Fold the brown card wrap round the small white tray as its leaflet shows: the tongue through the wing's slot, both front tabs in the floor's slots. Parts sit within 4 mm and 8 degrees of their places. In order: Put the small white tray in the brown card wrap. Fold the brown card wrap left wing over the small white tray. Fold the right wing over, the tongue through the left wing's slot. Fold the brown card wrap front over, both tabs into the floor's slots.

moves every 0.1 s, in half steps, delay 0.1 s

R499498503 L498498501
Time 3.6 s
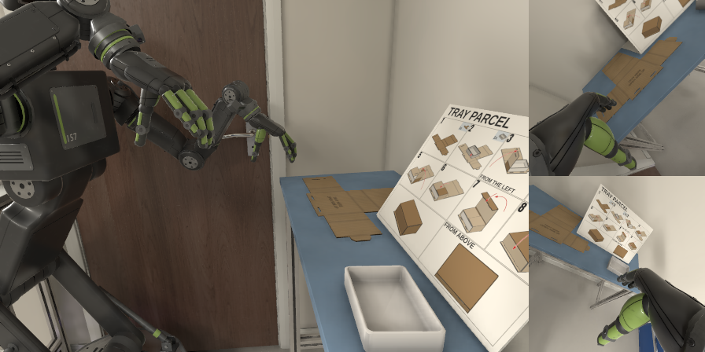C518 R462525381499600500598501482096t515488623i521606624m504606625r487607622l472604602e392512336 L504564490500600500402500517096t515512623i521394624m504394625r487393622l472396602e436566528

R497498503
R497498508504500500500
R497500514511502500500
R496502521517502500500e491498495
R492502529522504500500e487492494 Le500498500
R490502539531506503500e484492493 Le502500499
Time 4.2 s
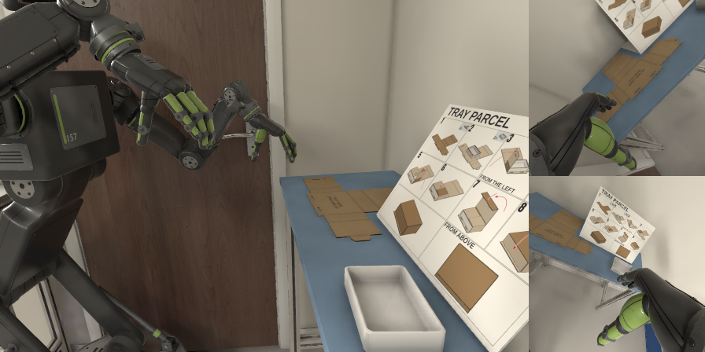C518 R461526386499599512598503481096t515488623i521606624m504606625r487607622l472604602e391512335 L504564490500600500402500517096t515512623i521394624m504394625r487393622l472396602e436566528

R486502546539508506500e482496492
R484496552546510507500e480492493
R480492558554514511500e475492491
R478488563562518514500e473492492
R474480564570522519500e471496492
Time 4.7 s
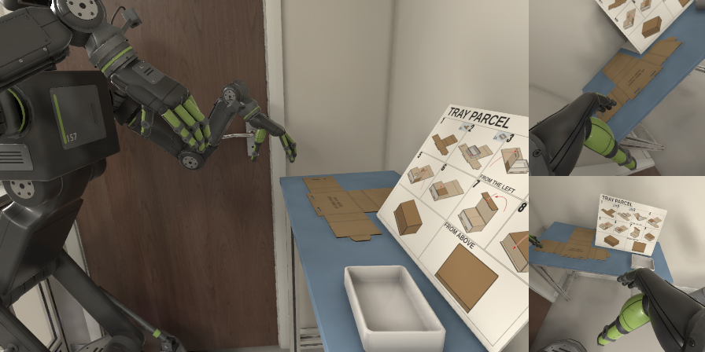C518 R458525400496586550595519475096t515488623i521606624m504606625r487607622l472604602e385510333 L504564490500600500402500517096t515512623i521394624m504394625r487393622l472396602e436566528

R473468562576528528500e465498488
R476456557583532534500e464492491
R481444549589536540500e460494490
R488434535597540547500e458498491
R497428519600542557500e458498493
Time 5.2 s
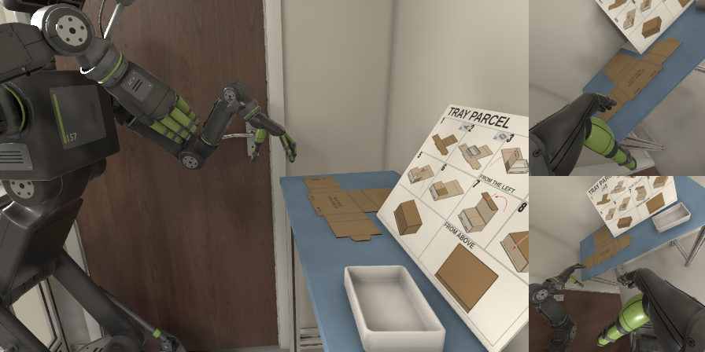C518 R452512417502526597574565482096t515488623i521606624m504606625r487607622l472604602e374508330 L504564490500600500402500517096t515512623i521394624m504394625r487393622l472396602e436566528

R506422498605544563500e454498493
R517424474611546567500e453502495
R529434448615548572500e451504496
R535450426619548577500e451510496
R537468403624546577500e452510500
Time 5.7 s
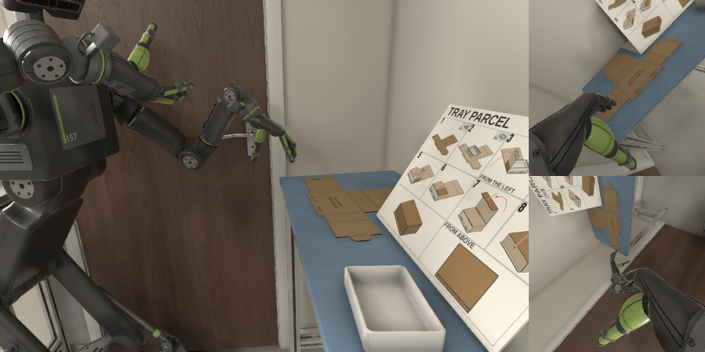C518 R459490409554448567525585545096t515488623i521606624m504606625r487607622l472604602e361509328 L504564490500600500402500517096t515512623i521394624m504394625r487393622l472396602e436566528

R534494387628546576500e451510502
R530522376629546573500
R518550374632546570500
R505572379630548566500
R489592386630550560500e457518506 Le502500499
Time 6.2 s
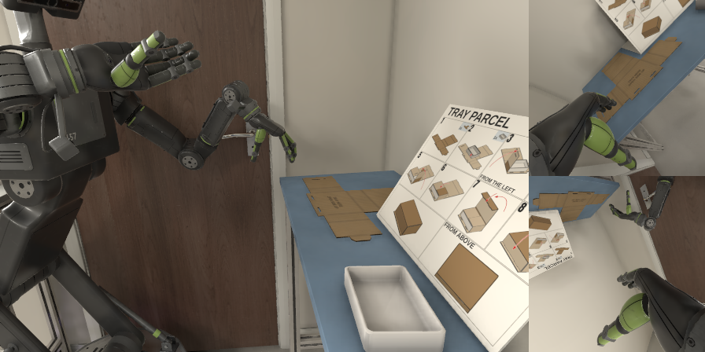C518 R469500369595491469531491595096t515488623i521606624m504606625r487607622l472604602e348511329 L504564490500600500402500517096t515512623i521394624m504394625r487393622l472396602e436566528

R471610402626552555500e458524508
R455630410635560556500e454526510
R441632433622560552500e459524510
R427614443594560542500
R411594439568560535500
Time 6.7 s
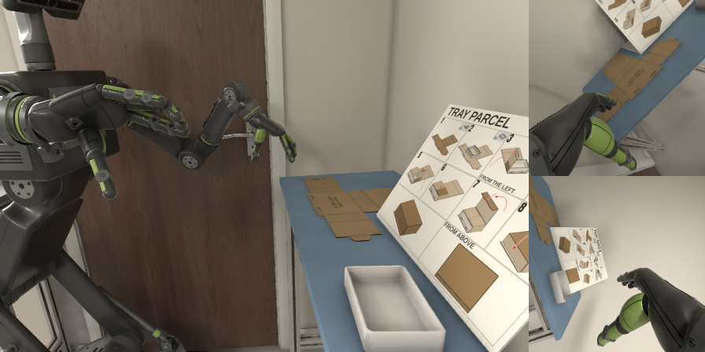C518 R457532348561569462579446529096t515488623i521606624m504606625r487607622l472604602e336518332 L504564490500600500402500517096t515512623i521394624m504394625r487393622l472396602e436566528

R399582441554560532500
R396572456544556530500
R400564471540550529500
R408554481535544527500e457512522
R416546490529538523500e466514522
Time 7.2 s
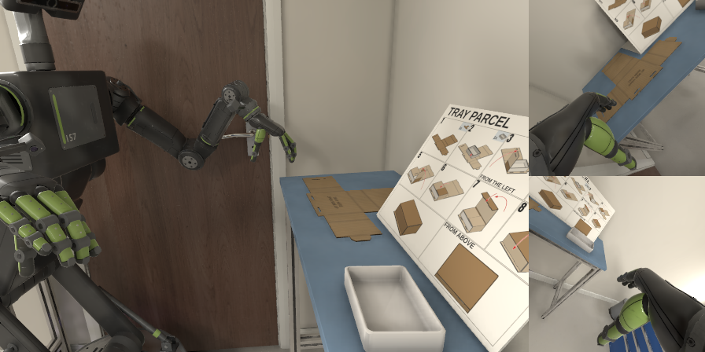C518 R428555336521596481588473462096t515488623i521606624m504606625r487607622l472604602e321522339 L504564490500600500402500517096t515512623i521394624m504394625r487393622l472396602e436566528

R426538498525532520500e470510521 L499498503
R436528502520528518500e476504516
R448522504514522514500e480504515
R461516505511516511500e485504510
R474508506507510508500
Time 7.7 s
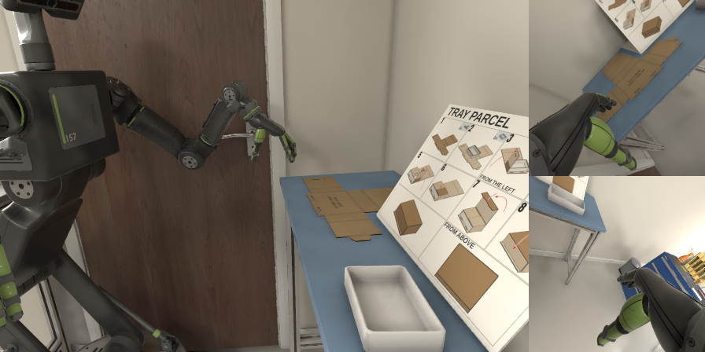C518 R410565336503600498577496436096t515488623i521606624m504606625r487607622l472604602e314524343 L504564490500600500402500517096t515512623i521394624m504394625r487393622l472396602e436566528

R488502503
R496498501
R499498503500500500500
hold
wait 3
R499494503
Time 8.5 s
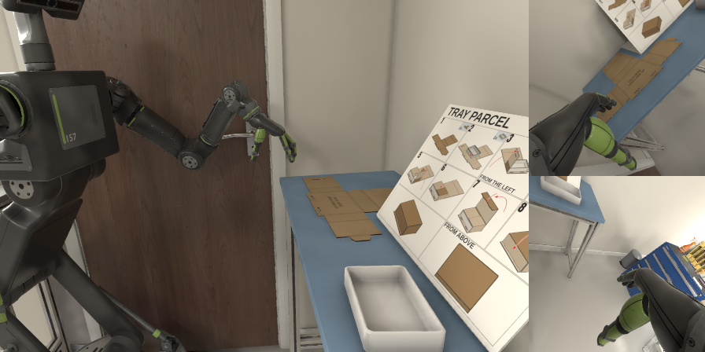C518 R408566337500600500575500433096t515488623i521606624m504606625r487607622l472604602e313524344 L504564490500600500402500517096t515512623i521394624m504394625r487393622l472396602e436566528

hold
hold
hold
B501499502
B506494510
B514487522
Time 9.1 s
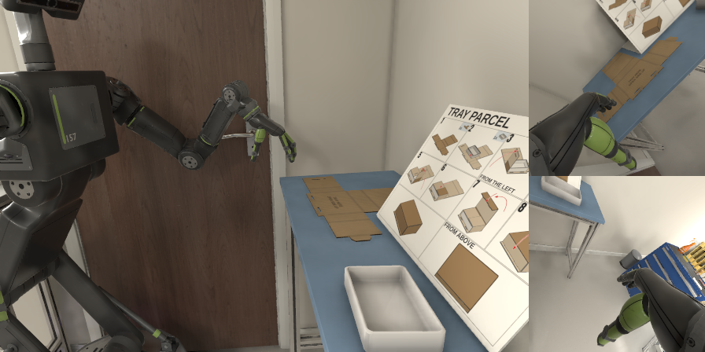C518 R411565337500600500576500435096t515488623i521606624m504606625r487607622l472604602e315524342 L504563492500600500401500515096t515512623i521394624m504394625r487393622l472396602e436566528

B521480535
B528474546
B535469556
B540465564
B543461570
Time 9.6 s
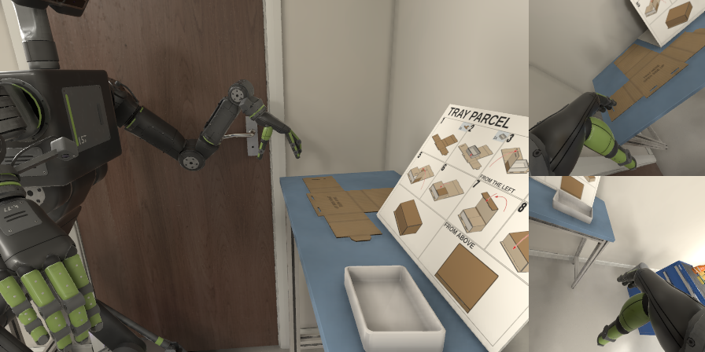C518 R446565331500600500586500449096t515488623i521606624m504606625r487607622l472604602e353524319 L510564500500600500400500498096t515512623i521394624m504394625r487393622l472396602e437566524

B546459574
B548459576
B548459576
B546460574
B544462570
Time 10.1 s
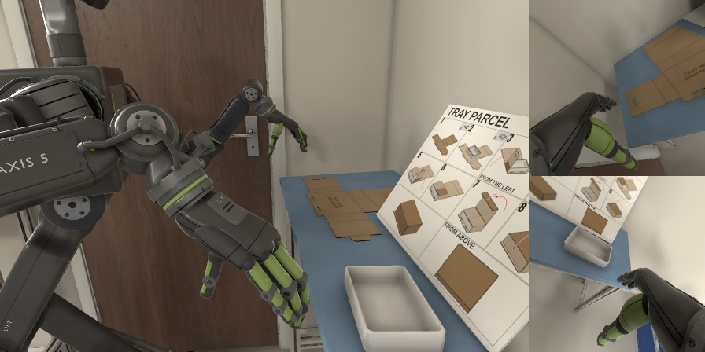C518 R509565337500600500598500478096t515488623i521606624m504606625r487607622l472604602e416524299 L518564518499600500406500467096t515512623i521394624m504394625r487393622l472396602e440566519

B540465564
B534469556
B528474546
B521481534
B514487522
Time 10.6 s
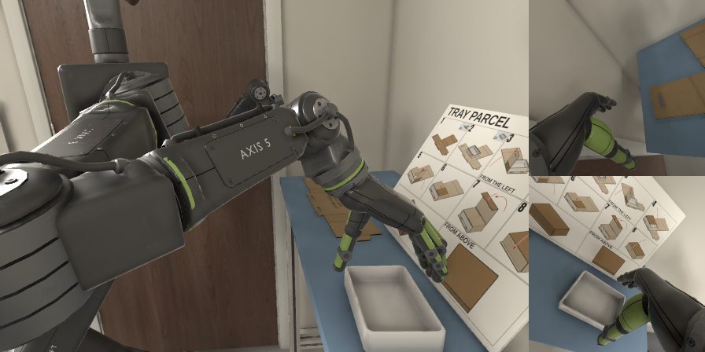C518 R541565349500600500600500495096t515488623i521606624m504606625r487607622l472604602e463524295 L520564529499600500412499452096t515512623i521394624m504394625r487393622l472396602e442566516

B506494511
hold
hold
hold
hold
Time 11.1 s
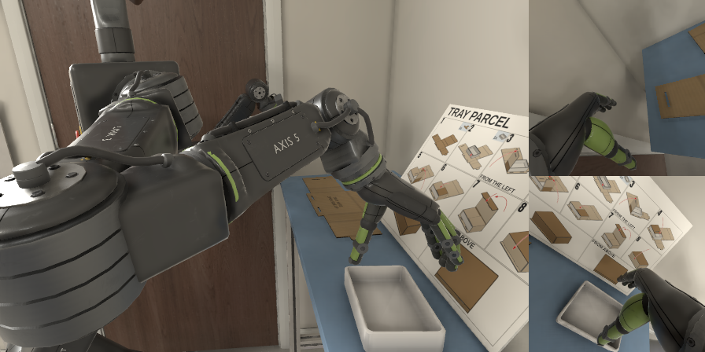C518 R543565351500600500600500497096t515488623i521606624m504606625r487607622l472604602e467524296 L518564530500600500413500450096t515512623i521394624m504394625r487393622l472396602e442566516

hold
hold
hold
hold
Ri500501500
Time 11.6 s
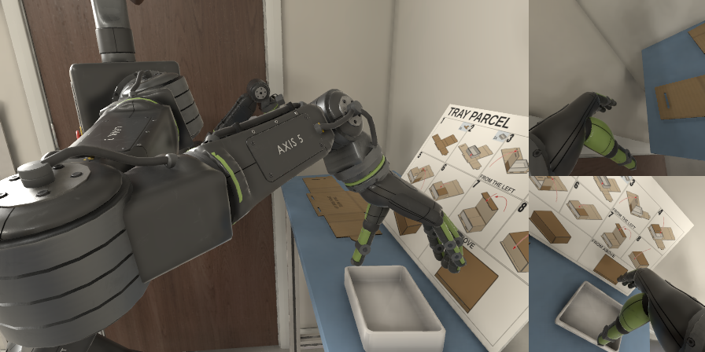C518 R544565351500600500600500497096t515488623i521606624m504606625r487607622l472604602e467524296 L519564530499600500413500450096t515512623i521394624m504394625r487393622l472396602e443566516

Rt500495498i500507497m500503498r500501499 L498498501
Rt498487494i500515492m500511494r500507496l500503498
Rt499481488i500521486m500517489r500514492l499509493
R498498501t500481486i500519485m500517487r500516490l498517486
Rt500487489m500510491r500516488l498518483
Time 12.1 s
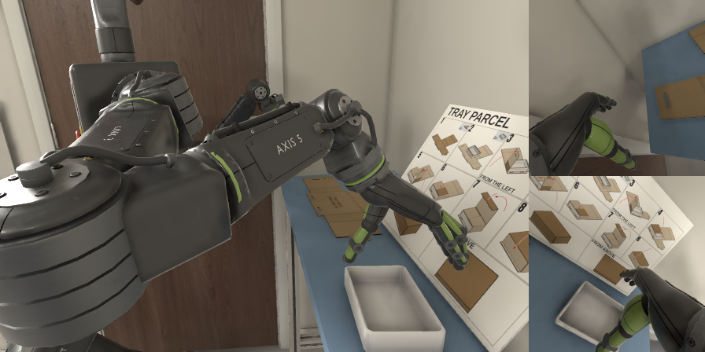C518 R544565351500600500600500497096t515467611i521626611m504624613r487621613l471615594e467524296 L519564530499600500413500450096t515512623i521394624m504394625r487393622l472396602e443566516

Rt501494494m500509493
Rt501498497r500507493l499506493
Ri500501499l499503496
Rm500501499
Li499500500m500513500r500505501
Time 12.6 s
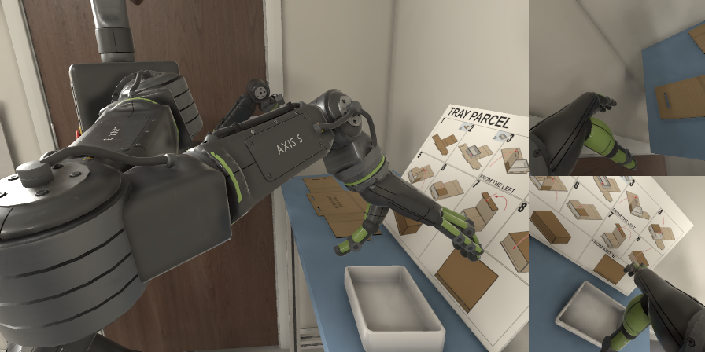C518 R544565351500600500600500497096t516464606i521630607m504630608r487630604l470623586e467524296 L519564530499600500413500450096t515512623i521394624m504394625r487393622l472396602e443566516

Li496500500m500539491r500528499l501515506
Li495500500m501557468r501560478l505546502
Li495500500m502547453r502560452l507564478
Lm502524459r504536447l506548454
Lm501506478l503521458
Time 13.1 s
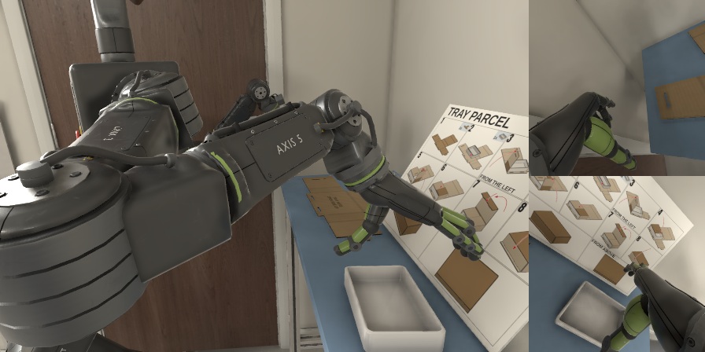C518 R544565351500600500600500497096t516464606i521630607m504630608r487631604l470623586e467524296 L519564530499600500413500450072t515512623i515395624m506455582r490460579l478460584e443566516

Ll500500478
Ll501500496
Lr500500499l501500498
Ll501500498
hold
Ll500500498
Ll500500499
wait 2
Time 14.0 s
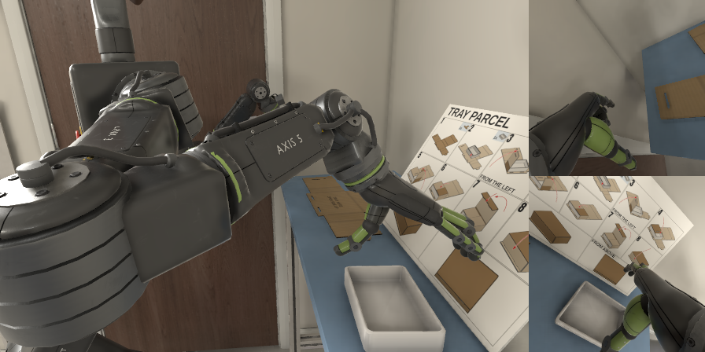C518 R544565351500600500600500497096t516464606i521630607m504630608r487631604l470623586e467524296 L519564530499600500413500450072t515512623i515395624m506456575r490460566l479461560e443566516

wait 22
R491532504500502500500t500505505i500492507m500492507r500492507l502495506
R488566507t500512510i500488510m500488510r500488510
R490572506500502500500i500488510m500488510r500489509l501495506e498504501
R494560502t500509507i500494504m500494504r500496504l501495505
R496546501t500503503m500499500r500496503
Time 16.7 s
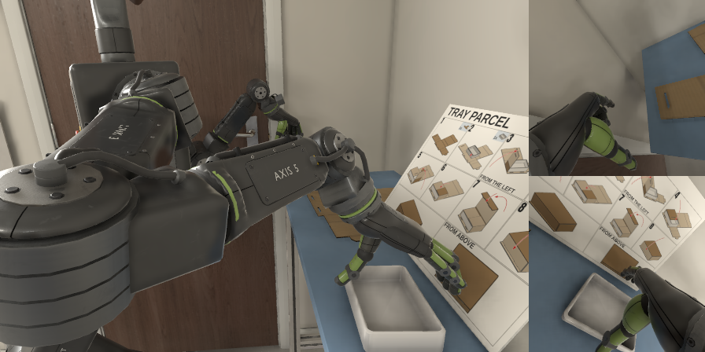C518 R543580352500600500600500495096t515475616i521618617m504618618r487619614l472617593e467524296 L519564530499600500413500450072t515512623i515395624m506456575r490460566l479461560e443566516

R496532501t500503501i500494502m500497500
R496514501t500497497i500498501m500498501l500499501
R498502501t500499499i500499501
Rt500503501i500502499m500501500
Rt500511505i500496502m500498501r500496503l500496503
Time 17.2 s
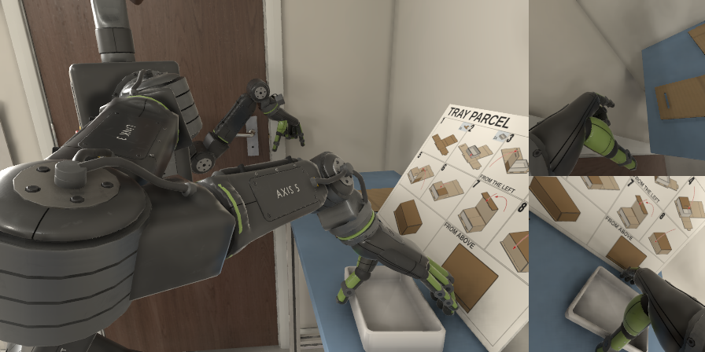C518 R542584352500600500600500496096t515477617i521616618m504616619r487617616l472614595e468524296 L519564530500600500413500450072t515512623i515395624m506456575r490460566l479461560e443566516

Rt500505503i500492505m500490506r500490506l500490507
Rt500509505i500491506m500489506r500488505l500490507
Rt500497500i500491505m500489505r500487503l500490506
Rt500496498i500489504m500489502r500490501l500492504
Rt500505501i500498501m500501500r500499500l500499501
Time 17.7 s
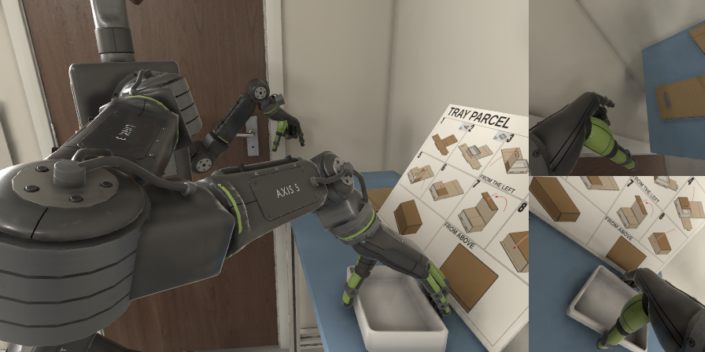C518 R543584352500600500600500495096t515481620i521605624m504603625r487601621l472600604e468524296 L519564530499600500413500450072t515512623i515395624m506456575r490460566l479461560e443566516

R496496501t500508502i500499500
R496486501t500514505i500497501m500501500r500499500l500500501
R498472501t500510504i500492503m500497501r500498500
R498450501i500491503
R496436501t500509503i499490503m500497501r500497501e496502501
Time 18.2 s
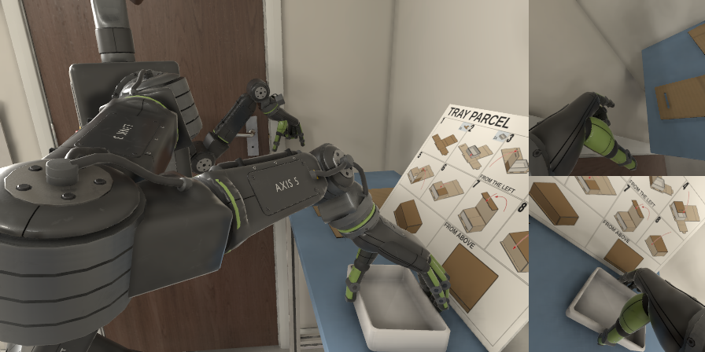C518 R542577352500600500600500495095t515491624i521598627m504602626r487600621l472599605e467523295 L519564530499600500413500450072t515512623i515395624m506456575r490460566l479461560e443566516

R496454501
Rt500514503i500495500m500494500l500499501
R498496501t500513502m500494499r500499500
Rt500498499i501504498m500498499l500502499
Rt500504500i500503500m500500499l500499500
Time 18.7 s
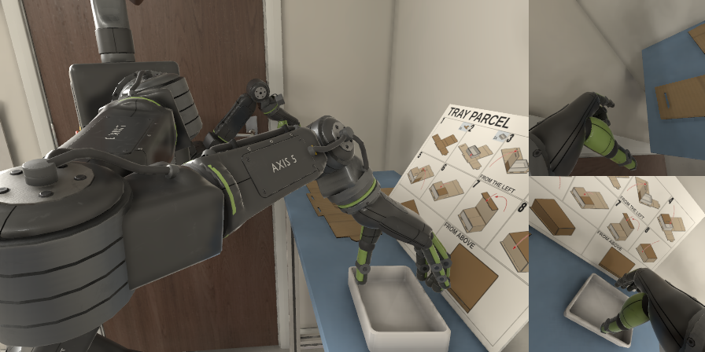C518 R542573352500600500600500495074t515505627i521592627m504596625r488598622l472598606e466524295 L519564530499600500413500450072t515512623i515395624m506456575r490460566l479461560e443566516

Rt500490498i500506499
Rt500499500i500500499m500499500
Rt500507501i500495500m500496501
Rt500515501i500492501m500495501
Rt500495498i500503499m500502500
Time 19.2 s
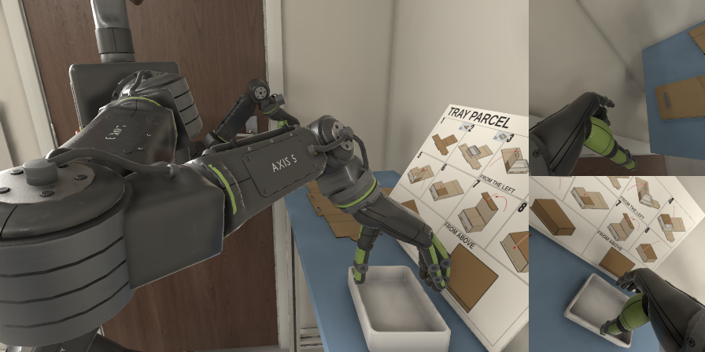C518 R542573352500600500600500496071t515507627i521592627m504594626r488598622l473594607e466524295 L519564530499600500413500450072t515512623i515395624m506456575r490460566l479461560e443566516

Rt500489498
Rt500487498
hold
hold
hold
hold
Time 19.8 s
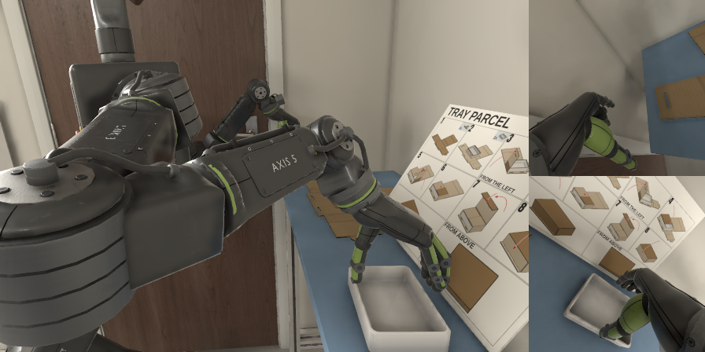C518 R542573352500600500600500495086t515497625i521597625m504598625r488598622l473594607e466524295 L519564530499600500413500450072t515512623i515395624m506456575r490460566l479461560e443566516

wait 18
R504508500t500491498i500508499m500509500r500508500l499509495
R511516500t500494499i500505500m500506500r500506499l500507497
R508510499t500486495i500515494m500516495r500515495l500514492
R500502500t500487494i500512494m500513494l499515490
Rr500511495
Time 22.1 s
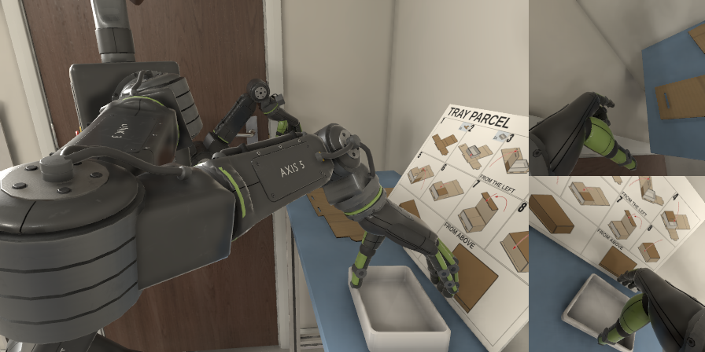C518 R544575352500600500600500496096t515484621i521611621m504612622r487611619l472608600e468524296 L519564530499600500413500450072t515512623i515395624m506456575r490460566l479461560e443566516

hold
hold
R498502501r500501499
R498520501
R498538501
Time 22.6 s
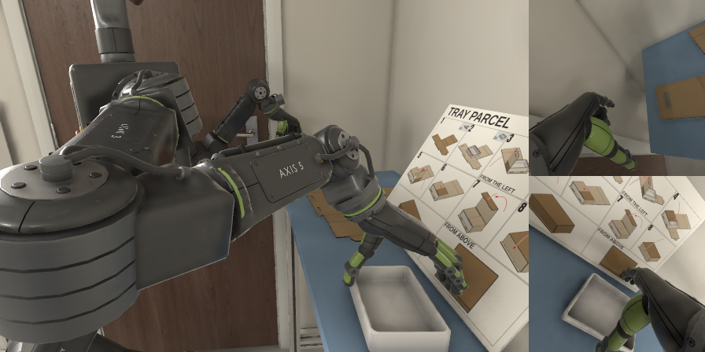C518 R544578351500600500600500496096t515478618i521615619m504617619r487616616l472614595e468523296 L519564530499600500413500450072t515512623i515395624m506456575r490460566l479461560e443566516

R498538501
R498526501
R499512503
hold
hold
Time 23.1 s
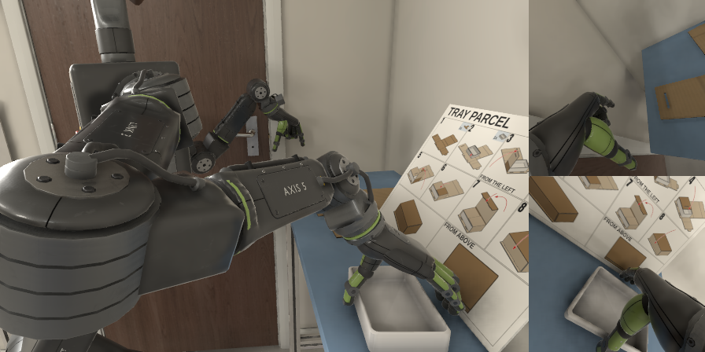C518 R544584352500600500600500496096t515478618i521615619m504617619r487617615l472614595e469523296 L519564530500600500413500450072t515512623i515395624m506456575r490460566l479461560e443566516

Rt500505503i500493504m500494504r500495503l500495504
Rt500512506i500488506m500488506r500489506l500490508
Ri500488506m500487505r500489506l500489508
Rt501500500i500489504m500487503r500490503l501491506
Rt501504501i500499500m500501500r500496501l501497502
Rt500507501i500498500m500504499
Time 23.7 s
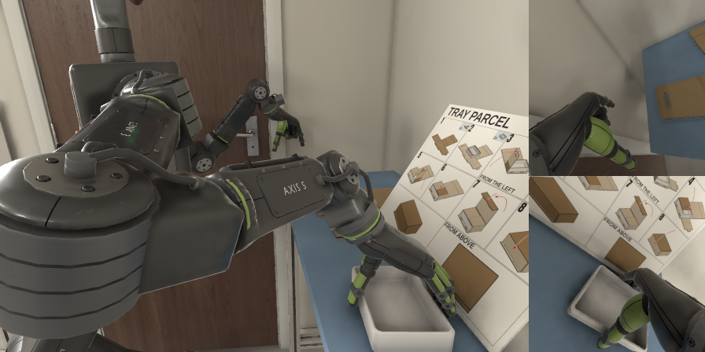C518 R544584352500600500600500496096t515483621i521605624m504601625r487604621l472601604e469523296 L519564530499600500413500450072t515512623i515395624m506456575r490460566l479461560e443566516

R496498501t500513504i500498501m500501500r500497500l500498501
R498486501i500496502r500496500e496504500
R498470501t500508503i500494503e494506500
R498448501t500508503i499490503m500498501e494504502
R496436501t499509503r500497501e493500499
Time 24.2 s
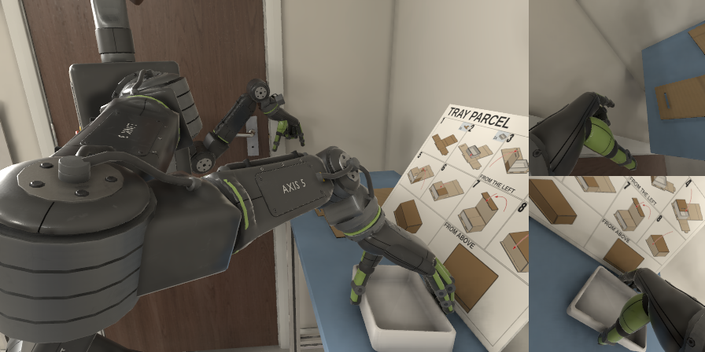C518 R544580351500600500600500495096t515489623i521605625m504603625r487601621l472599605e468524296 L519564530499600500413500450072t515512623i515395624m506456575r490460566l479461560e443566516

R496452501t499511502i500496501m500497500
R496484501t500511502i500498500m500495500r500498500l500499501
Rt501510502i500499500m500495500r500499500
Rt500496499i500506498m500497500
Rt500493498
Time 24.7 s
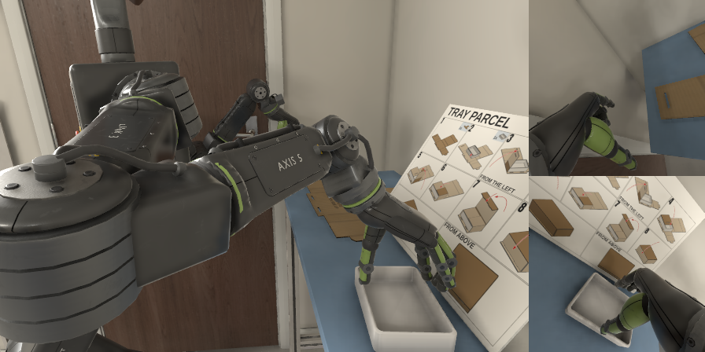C518 R544573352500600500600500496074t515504627i520590628m504598626r488598622l472597606e468524296 L519564530499600500413500450072t515512623i515395624m506456575r490460566l479461560e443566516

hold
hold
hold
Ri501506499
Rt501512502i500502500m500497500
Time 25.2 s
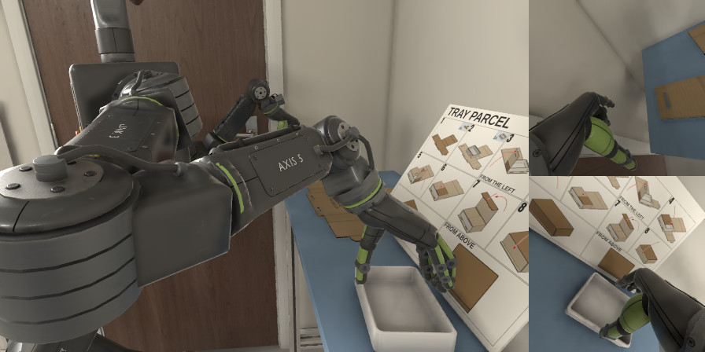C518 R544573352500600500600500496086t515497625i521598627m504597626r488598622l472597606e468524296 L519564530499600500413500450072t515512623i515395624m506456575r490460566l479461560e443566516

Rt501500500i500504499m500500499
Rt500498499i500500499
Rm500502500
Ri500499499
Rt500499500
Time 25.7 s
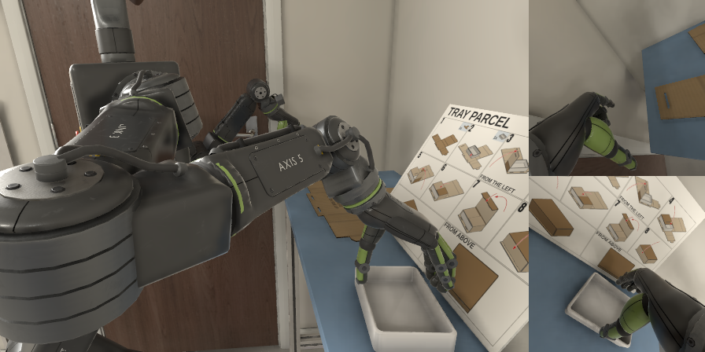C518 R544573352500600500600500496086t515496624i521597625m504597625r488598622l472597606e468524296 L519564530499600500413500450072t515512623i515395624m506456575r490460566l479461560e443566516

hold
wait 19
R502506499500504500500t500491499i500506500m500509500r500508500l500507496
R504514499500508500500t500494500m500506500r500506500l500506497
R502512499499506498500t500486495i500516493m500516494r500515495l500514491
Rt500488494i500512494
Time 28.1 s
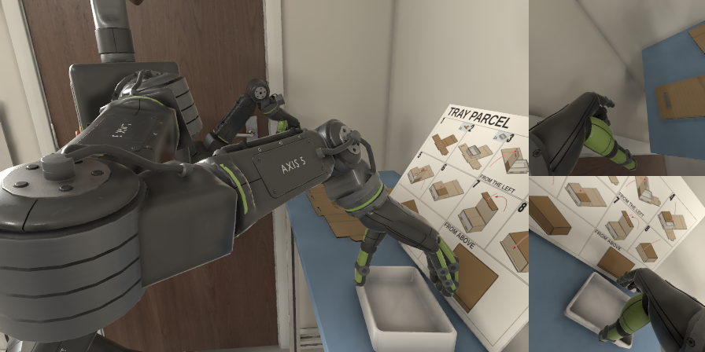C518 R545575351500600500600500492096t515490623i521603625m504604626r487604622l473601604e469523296 L519564530499600500413500450072t515512623i515395624m506456575r490460566l479461560e443566516

Rr500510495
Rl499506496
Rm500501500l499505496
R498500501l499504497
R498520501
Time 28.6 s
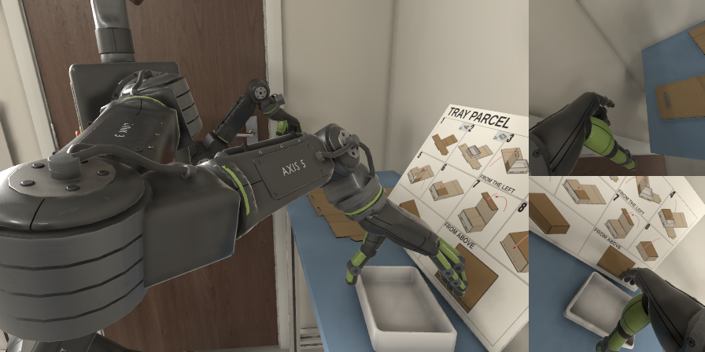C518 R545576351500600500600500492096t515479618i521614619m504615620r487616616l473611598e469523296 L519564530500600500413500450072t515512623i515395624m506456575r490460566l479461560e443566516

R498540501
R498538501
R498526501
R498512501
hold
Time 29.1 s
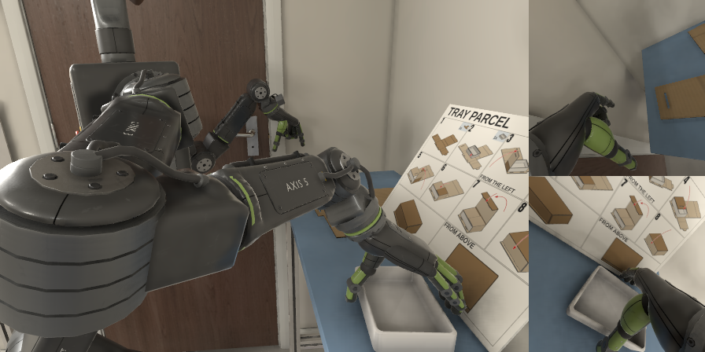C518 R545584351500600500600500492096t515479618i521614619m504615620r487616616l472612597e470523296 L519564530499600500413500450072t515512623i515395624m506456575r490460566l479461560e443566516

R496498501
Rt500505503i500494503m500494503r500494504l500491506
Rt500511506i500488506m500488505r500488505l500490507
Rr500488505
Rt500510504i500490503m500490502r500488502l500496502
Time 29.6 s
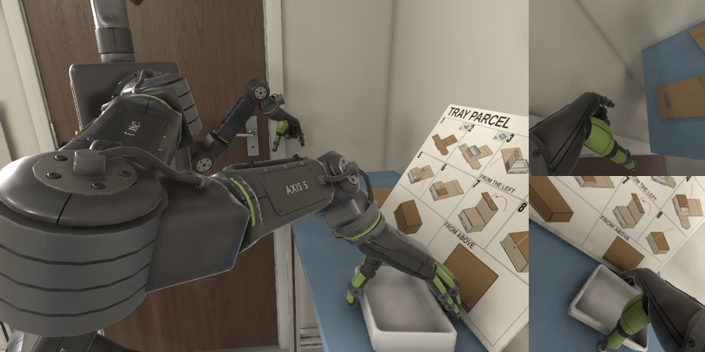C518 R545584351500600500600500492096t515485621i521608623m504607624r487608620l473602603e470523296 L519564530499600500413500450072t515512623i515395624m506456575r490460566l479461560e443566516

Rt500501500i500499500m500501501r500495501
Rt501510503i500495502m500501501l500501500
Rt500518504i500493503m500499501r500498500l499504498
Rt500523505i500488504m500495501
Rt500521504i500486504l500499501
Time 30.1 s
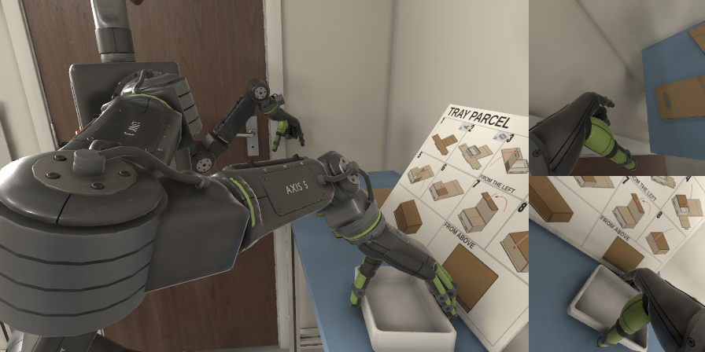C518 R545584351500600500600500492096t515488623i521609623m504603626r487602621l472603603e470523296 L519564530499600500413500450072t515512623i515395624m506456575r490460566l479461560e443566516

Rt500519504i499484505r500496501l500499501
R500500500l500499500
hold
Rt500518504i500487504m500499500l500498501
Rt500513503i500490503m500501499r500498500
Rt500507502i500493502m500503499r500499500l499501500
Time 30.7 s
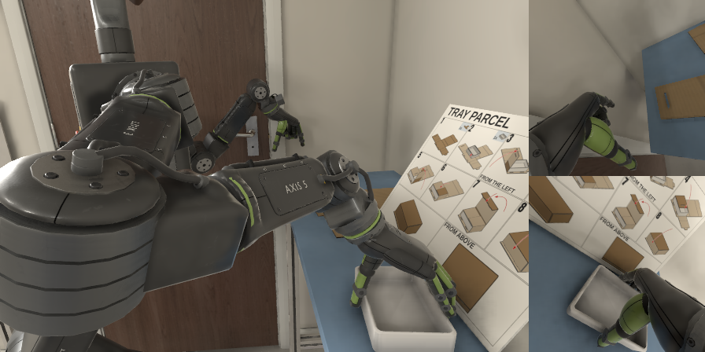C518 R545584351501600500600499492096t515486622i521609623m504602626r487601622l473600605e470523296 L519564530500600500413500450072t515512623i515395624m506456575r490460566l479461560e443566516

hold
Ri500492503r500501500
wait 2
Rt501509503i500494502r500499500l500501499
hold
Rl500504498
